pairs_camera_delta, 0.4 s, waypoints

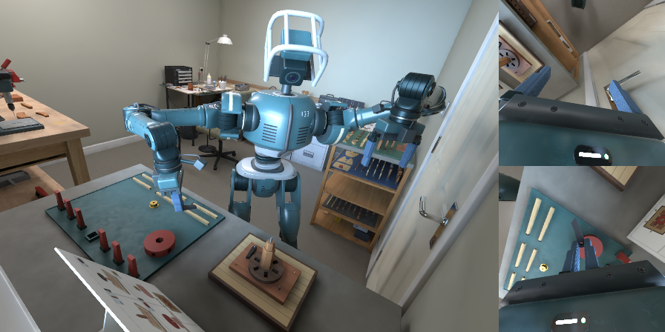R -199 110 656, 5 87 49, 17 48 -86, 11. L 389 -11 665, -10 88 46, 99 4 15, 110. Base. Camera 575, 10 -88 -46

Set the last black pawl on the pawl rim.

R: position x=+122 y=+32 z=-95 rotation rx=+2.1 ry=-18.3 rz=-9.8 grip=-11 | L: position x=+0 y=+0 z=+0 rotation rx=+0.0 ry=+0.0 rz=+0.1
